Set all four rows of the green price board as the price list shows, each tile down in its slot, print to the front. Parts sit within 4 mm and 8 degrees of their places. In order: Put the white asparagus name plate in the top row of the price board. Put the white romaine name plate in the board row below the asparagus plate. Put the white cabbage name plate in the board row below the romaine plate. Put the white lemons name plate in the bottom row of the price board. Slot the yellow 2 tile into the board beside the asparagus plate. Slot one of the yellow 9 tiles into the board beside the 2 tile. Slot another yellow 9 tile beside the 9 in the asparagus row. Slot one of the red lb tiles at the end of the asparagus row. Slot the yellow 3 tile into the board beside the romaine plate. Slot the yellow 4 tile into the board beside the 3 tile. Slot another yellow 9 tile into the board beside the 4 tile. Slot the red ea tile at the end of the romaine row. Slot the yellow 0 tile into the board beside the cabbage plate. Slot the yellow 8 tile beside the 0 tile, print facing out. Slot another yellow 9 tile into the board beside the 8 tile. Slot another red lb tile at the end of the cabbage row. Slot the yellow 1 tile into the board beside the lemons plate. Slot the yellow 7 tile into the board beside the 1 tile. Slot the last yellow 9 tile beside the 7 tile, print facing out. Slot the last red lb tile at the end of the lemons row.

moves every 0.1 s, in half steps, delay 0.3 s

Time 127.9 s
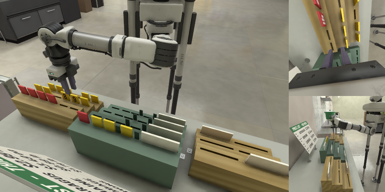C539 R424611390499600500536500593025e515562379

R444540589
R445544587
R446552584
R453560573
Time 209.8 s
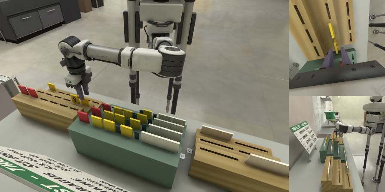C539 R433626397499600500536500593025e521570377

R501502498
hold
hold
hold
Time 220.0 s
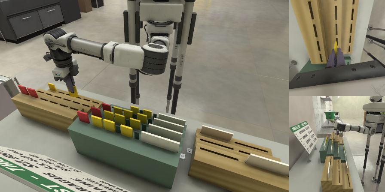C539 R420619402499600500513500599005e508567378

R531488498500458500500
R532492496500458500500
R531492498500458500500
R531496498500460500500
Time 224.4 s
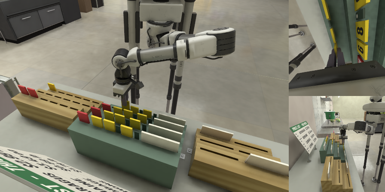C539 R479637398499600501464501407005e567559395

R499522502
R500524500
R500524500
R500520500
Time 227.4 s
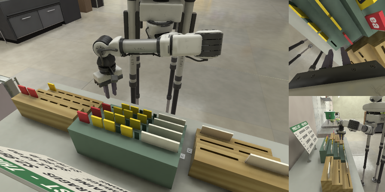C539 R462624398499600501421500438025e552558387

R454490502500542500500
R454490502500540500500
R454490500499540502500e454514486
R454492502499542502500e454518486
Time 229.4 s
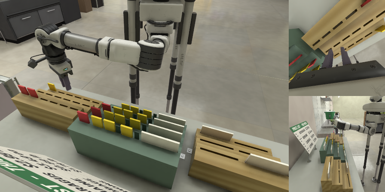C539 R415614399499600501431498573025e503565380

R454490502499542502500
R454492502499542502500
R454492500500540500500
R454494502500540500500
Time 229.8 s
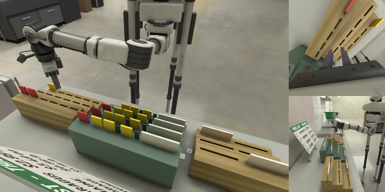C539 R405613400499600500455499589025e493565382

R454494502500542500500
R454496502499542502500
R454498502499542502500
R454500502500542500500
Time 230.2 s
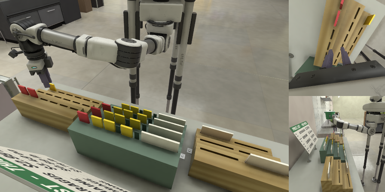C539 R395611400499600501483499599025e484566385

R454502502500542500500
R454508502500538500500
R456514501499532502500
R462522501499522502500
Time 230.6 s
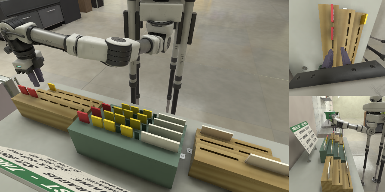C539 R386610400499600501513499599025e475567390

R471532501
R482542501
R491548501
R498540499
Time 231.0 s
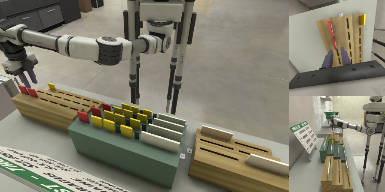C539 R377613400499600501535500594025e467569395

R500524500
R500510500
hold
hold
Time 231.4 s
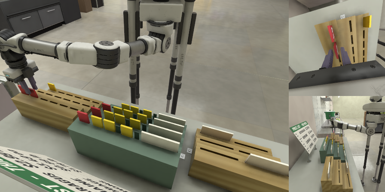C539 R374622400499600501536500593025e465573395

hold
R501500498500500500475
hold
R500500500
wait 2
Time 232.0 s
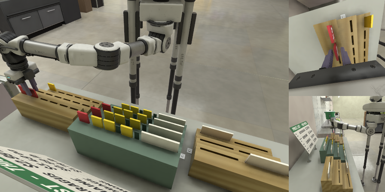C539 R374623400498600501536500593025e465574395

hold
hold
hold
R500494500
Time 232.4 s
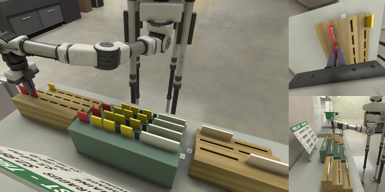C539 R374623400498600500536500593005e465574395

R501486503
R501468503
R501448503
R506432502
R515428500
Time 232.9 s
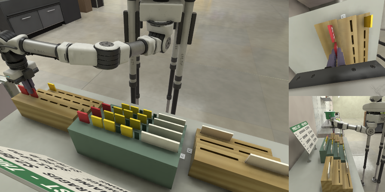C539 R374621400498600500536501593005e465573395

R535438500
R564456499e554484467
R589478501
R604498501
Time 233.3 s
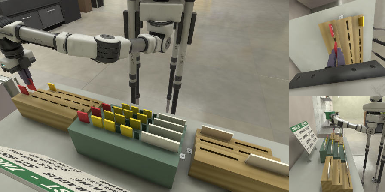C539 R376608400498600500536500593005e466567396

R610510502
R609518504
R609522504e610486467
R610526502e611484474
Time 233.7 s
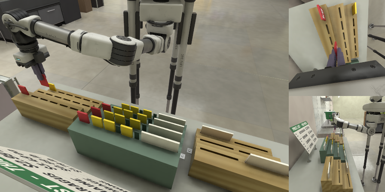C539 R398605401498600500536501593005e486565385

R612526503
R611526505
R610526502
R610526502
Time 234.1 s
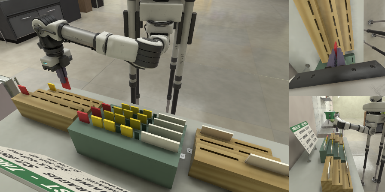C539 R417609402498600500536500593005e502563380

R609528504
R609532504
R606540502
R600548502
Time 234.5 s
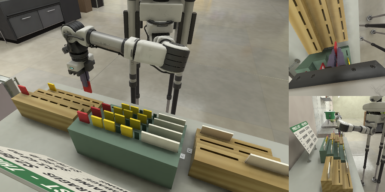C539 R440614403498600501536500593005e524566378

R578558501e583542519
R549568502e554546512
R523568501
R509558499
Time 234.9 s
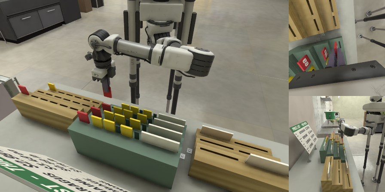C539 R461622403498600501536500593005e547571381

R503540499
R500522500
R500510500
hold
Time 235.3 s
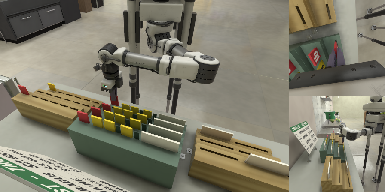C539 R465635403499600502536499593005e554579383

hold
hold
R498506499
R498512499
R500520500
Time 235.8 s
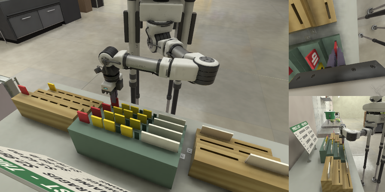C539 R465637404499600501536499593005e554581383

R500524500
R500524500
R500520500
R500512500
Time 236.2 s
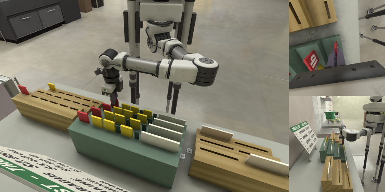C539 R465640403499600501536499593005e554582383

hold
hold
R500504500500500500520
hold
hold
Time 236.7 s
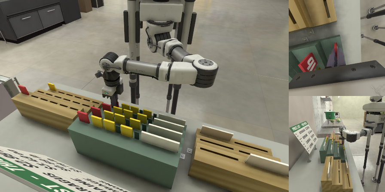C539 R465643403498600501536499593005e554584383

hold
hold
hold
R500494500
R500486500
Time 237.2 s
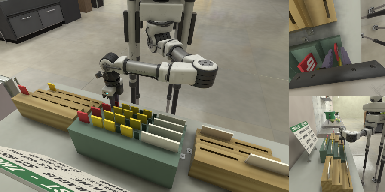C539 R465643403498600501536499593025e554584383

R499470502
R499452502
R495436511500500500540
R488428528500500500540
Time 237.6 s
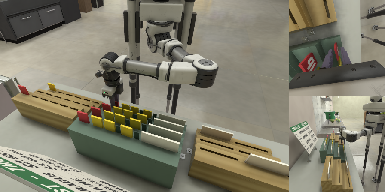C539 R465642403498600501536499593025e554583383

R476432551500500500540
R467444571500500500540e435464485
R460462587
R457476595
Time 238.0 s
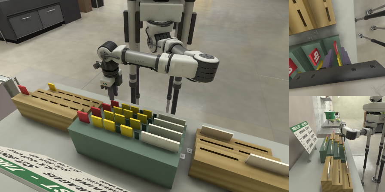C539 R464630406498600501536500593026e552577382

R454484598
R453488599
R456492597
R458492593
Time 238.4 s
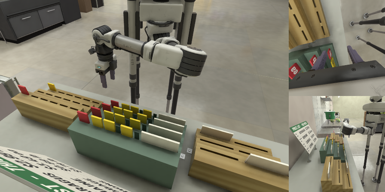C539 R457622422499600501536500593066e537569379

R462492582
R470494570e417482516
R479496550e440490513
R484496532501502503500e463494510
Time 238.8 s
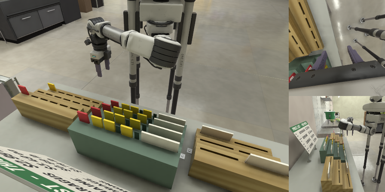C539 R448619442499600501536500593066e514561379

R490498518e482496505
Re492500503
R500500500500500500500
hold
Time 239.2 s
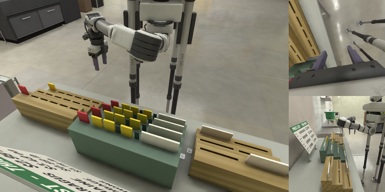C539 R443618453499600501536500593066e501558382

hold
hold
hold
hold
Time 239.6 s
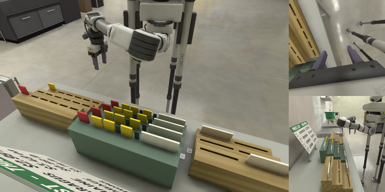C539 R442618454498600501536500593066e500558383

hold
hold
hold
hold
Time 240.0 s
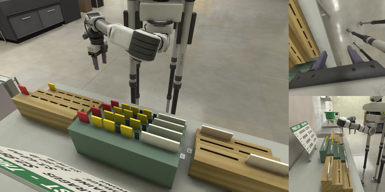C539 R442618454498600501536500593066e500558383

hold
hold
hold
hold
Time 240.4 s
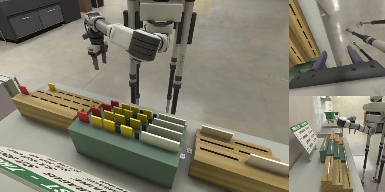C539 R442618454498600501536500593066e500558383

done
